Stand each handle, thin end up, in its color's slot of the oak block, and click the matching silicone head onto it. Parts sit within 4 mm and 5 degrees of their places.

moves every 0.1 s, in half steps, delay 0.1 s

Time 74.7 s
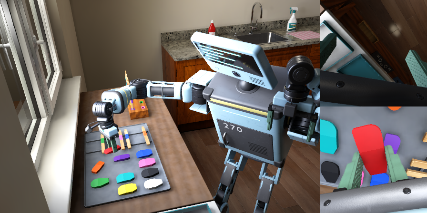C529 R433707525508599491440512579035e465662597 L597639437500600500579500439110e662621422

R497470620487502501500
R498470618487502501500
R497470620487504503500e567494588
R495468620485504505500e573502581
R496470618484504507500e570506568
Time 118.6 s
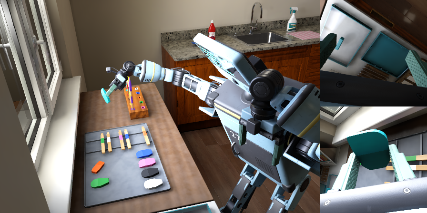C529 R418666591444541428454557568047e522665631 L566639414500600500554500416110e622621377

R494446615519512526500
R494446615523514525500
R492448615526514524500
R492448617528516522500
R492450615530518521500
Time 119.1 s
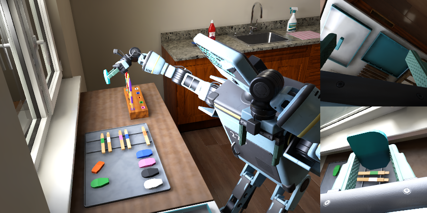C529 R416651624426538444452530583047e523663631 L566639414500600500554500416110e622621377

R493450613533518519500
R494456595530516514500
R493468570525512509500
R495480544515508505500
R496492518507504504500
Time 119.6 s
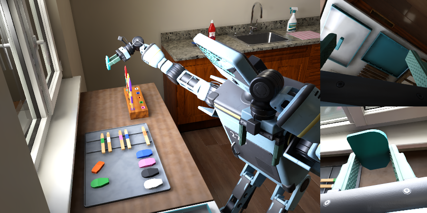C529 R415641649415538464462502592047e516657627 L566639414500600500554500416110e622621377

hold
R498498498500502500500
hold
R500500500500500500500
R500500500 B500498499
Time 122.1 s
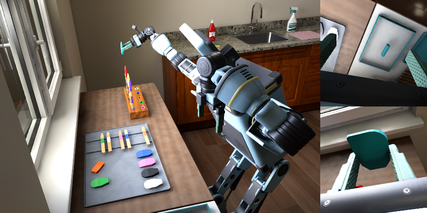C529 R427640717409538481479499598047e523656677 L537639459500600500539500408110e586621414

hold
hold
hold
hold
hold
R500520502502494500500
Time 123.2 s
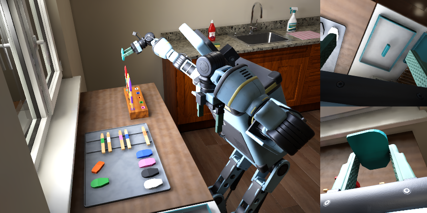C529 R428654718410538477475498597047e529660680 L537639459500600500539500408110e586621414

R503560496496508499500e535528507
R491542494
R490520498
hold
R500500500
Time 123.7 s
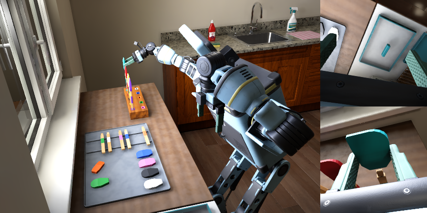C529 R428668717410538481479500598049e537666682 L537639459500600500539500408110e586622414

hold
hold
hold
R502504500
R505508503500500498500
R505512503
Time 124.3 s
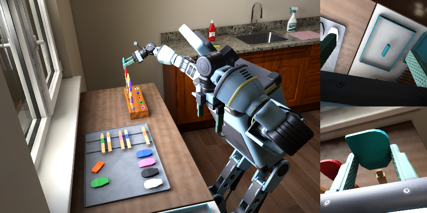C529 R428668717410538481479500598051e537666682 L537639459500600500539500408110e586622414

R502516502
R500522500
R500522500
R502514500
hold
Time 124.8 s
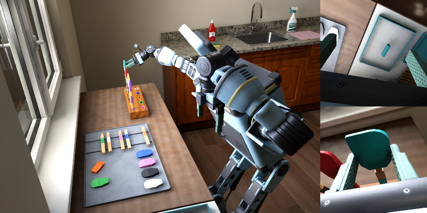C529 R428673718410539481479500598051e538667682 L537639459500600500539500408110e586622414

hold
hold
R500514502
R500524500
R500530502
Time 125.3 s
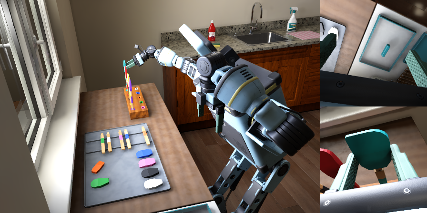C529 R428674718410538481479500598051e538667682 L537639459500600500539500408110e586622414

R500528502
R501528504
R501530504
hold
R500518502
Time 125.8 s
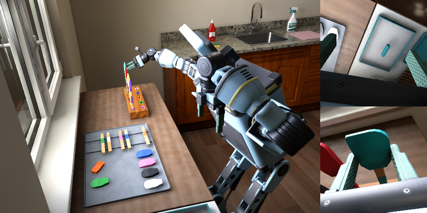C529 R428676718409537481480500598051e539668682 L537639459500600500539500408110e586622414

R499510504
R499502504499500494500
R498494502
R500486502
R500486500
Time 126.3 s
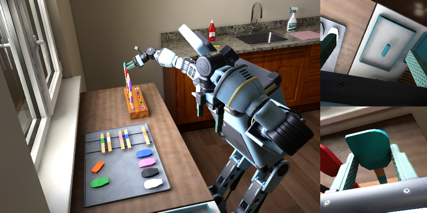C529 R428676718410539481480501598051e539667682 L537639459500600500539500408110e586622414

hold
hold
hold
R500508500
R500516500
R500512500
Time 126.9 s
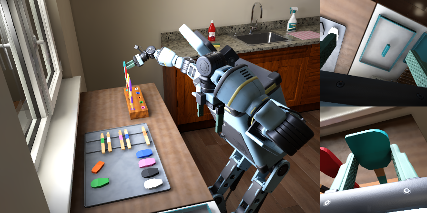C529 R428675718410539481480500598051e538667682 L537639459500600500539500408110e586622414

hold
hold
R500502500500500500513
hold
hold
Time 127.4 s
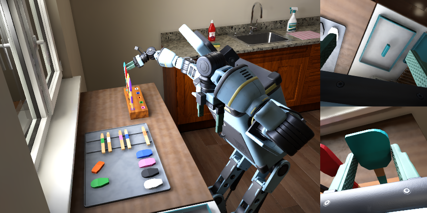C529 R428677718410539481480500598061e539667682 L537639459500600500539500408110e586622414

hold
R506498501
R527488506e520510502
R551480502
R558492465496494497500
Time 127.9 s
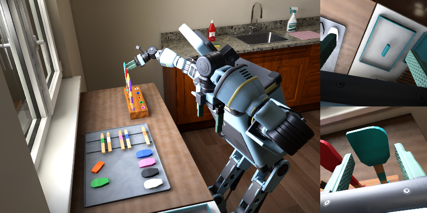C529 R432675719410539481480500598064e541668683 L537639459500600500539500408110e586621414

R557508422491488494500
R545514391487484493500e574524499
R538520375486482491500e562522497
R533522370484480490500e548516496
R531518370484478488500e538508496
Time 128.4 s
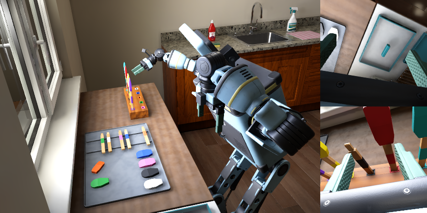C529 R445678694415542467469511594064e560673684 L537639459500600500539500408110e586621414

R529516369484476487500e525502497
R530514367483476484500e515496499
R528508369481476482500e504492501
R526506366482474480500e491492502
R524504366482472478500e481490504
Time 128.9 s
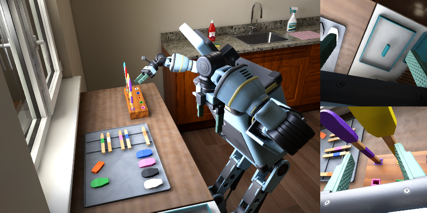C529 R454681659431546444453530583064e567674683 L537639459500600500539500408110e586621414

R522500368483472476500e468486506
R520500367483472472500e454482507
R517498371486474468500e440478506
R515496370489474467500
R513494370491474465500
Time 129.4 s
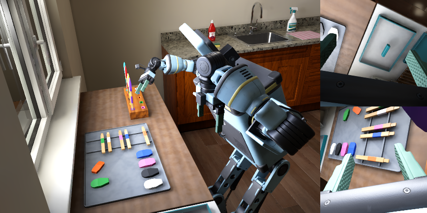C529 R459681623460550423445554564064e557669684 L537639459500600500539500408110e586621414

R512498374496474462500
R510500373498476461500
R507504377504480462500
R506506375510482461500
R505510376514484462500
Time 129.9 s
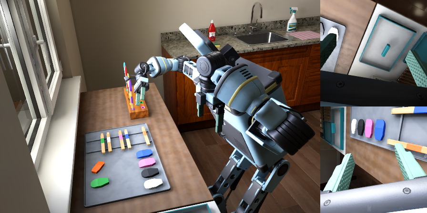C529 R463681588497558418456572553064e529661680 L537639459500600500539500408110e586621414

R505514380520486463500e372480428
R502520384525488467500e378474411
R502522384530490472500
R504532382534492472500
R501536386537494477500
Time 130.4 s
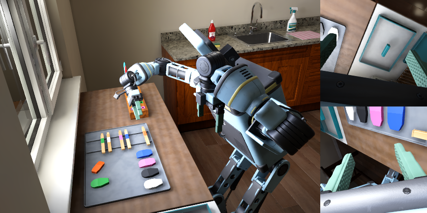C529 R464686556527571435472570566064e496655658 L537639459500600500539499408110e586621414

R503538390543494482500
R503540390544496485500e434472345
R503546390545498489500e451470332
R502550394548498494500e471482326
R503548398547498500500
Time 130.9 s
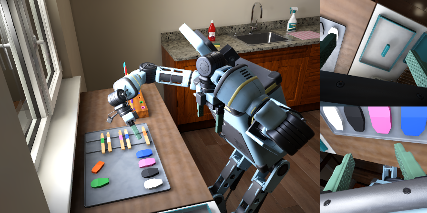C529 R465698525542586469479542588064e475649617 L537639459500600500539500408110e586621414

R504550405545498501500
R503548417540498504500
R502544431534498505500
R504540444527498506500
R513544468515498505500
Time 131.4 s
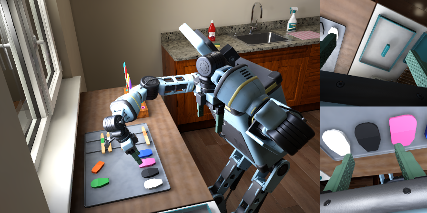C529 R466710503540591504477506597064e479651572 L537639459500600500539500408110e586621414

R516544491505500503500
R507528504
hold
R500500500
hold
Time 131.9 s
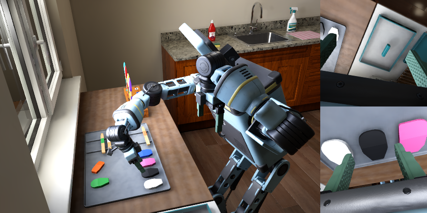C529 R468717500538592509477500597064e482656563 L537639459500600500539500408110e586621414

R502502500
R510508502
R520516504498498498500
R520520504
R518522502
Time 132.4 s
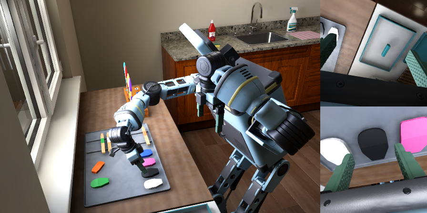C529 R471719501539592508477501597064e481656565 L537639459500600500539500408110e586621414

R516526503
R514530503
R512526502
R510522502
R508516502
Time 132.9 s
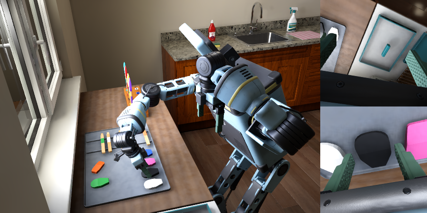C529 R475726501539592508477501597064e480659567 L537639459500600500539500408110e586621414

R504510501
hold
R500500500
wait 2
R500500500500500500460
R500500500500500500460
R500500500500500500460
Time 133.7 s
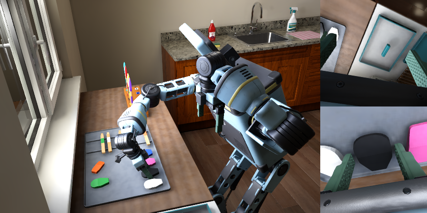C529 R475728502539592508477501597063e480660568 L537639459500600500539500408110e586621414

R500500500500500500460
R500494500500500500490
R500468500500500500490
R495438505494500499490
R484418527478500495500
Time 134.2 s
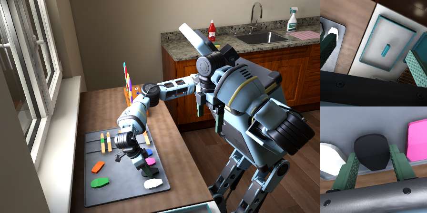C529 R475725502539592508476501597048e480658568 L537639459500600500539500408110e586621414

R470410553464498495500e469456616
R460414571458498495500e476462636
R455420578460498498500
R454428584463498502500
R451434590466500507500
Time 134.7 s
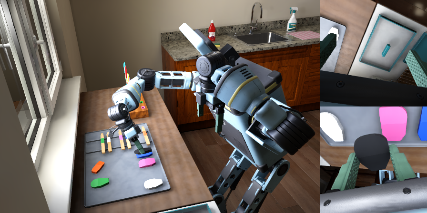C529 R467703516542589481475531592048e474648597 L537639459500600500539500408110e586621414

R450440594469502510500
R449442598473502511500
R448446600477502514500
R448450600478502516500
R448454601480504518500e537500585
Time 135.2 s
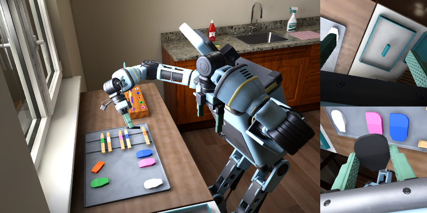C529 R453686542533584456472553580048e479648629 L537639459500600500539500408110e586621414

R448458603482506519500e541498576
R449458608483506521500
R451460608485506521500
R453464609489508522500
R452466611489510522500
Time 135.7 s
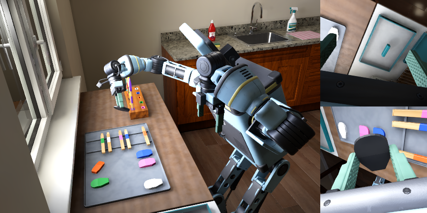C529 R439674570515579441465560572048e490649650 L537639459500600500539500408110e586621414

R456468611491510525500
R457470616492510527500
R459470616494510527500
R461472618496512528500
R465474617498514530500
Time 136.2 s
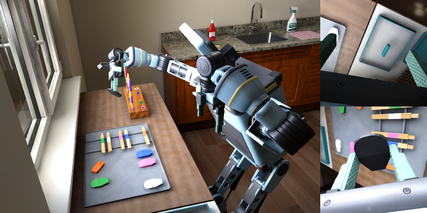C529 R427665601491575434457557570048e500652662 L537639459500600500539500408110e586621414

R466476622500516531500
R472478625502516531500
R478480626503518533500
R485484628505520536500
R496486626507522536500
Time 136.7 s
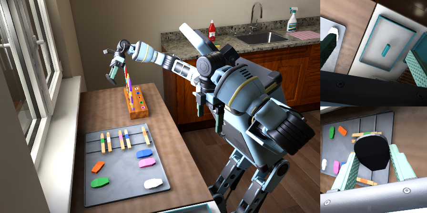C529 R418659635460567438453543577048e510655670 L537639459500600500539500408110e586621414

R508492626511524537500
R523496625515528538500e582538538 Le502500500
R545502618518530539500e603554536
R566508604520532539500e620564531
R582514576521530535500
